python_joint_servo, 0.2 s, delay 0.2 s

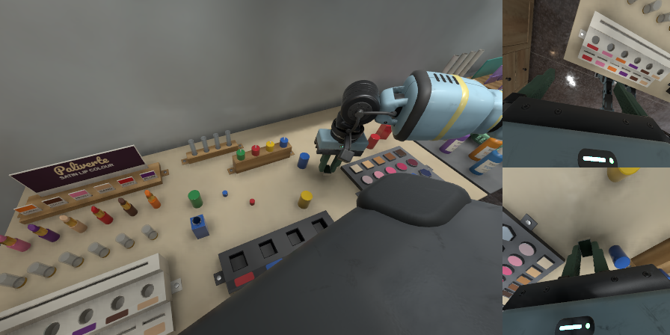R joints 100 87 -79 124 -96 82 -107, 384 -420 827, 1 1 -100, 59 81 2, 21. L joints 26 102 20 135 -71 93 -133, 335 370 978, 0 0 -100, 0 -100 0, 110. Torso joints 357. Base. Head -32 50. Camera 197 -41 1254, 54 -34 -77, -53 -85 0
right.servo_j([1.747, 1.512, -1.378, 2.156, -1.678, 1.429, -1.867])
right.gripper.move(0.021)
left.servo_j([0.460, 1.773, 0.343, 2.349, -1.240, 1.615, -2.313])
left.gripper.move(0.110)
torso.move(0.357)
base.move(0.000, 0.000, 0.000)
head.move(-0.559, 0.872)

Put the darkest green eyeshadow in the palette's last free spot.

right.servo_j([1.845, 1.762, -1.454, 2.189, -1.612, 1.411, -1.807])
right.gripper.move(0.019)
left.servo_j([0.463, 1.774, 0.345, 2.348, -1.237, 1.617, -2.313])
torso.move(0.356)
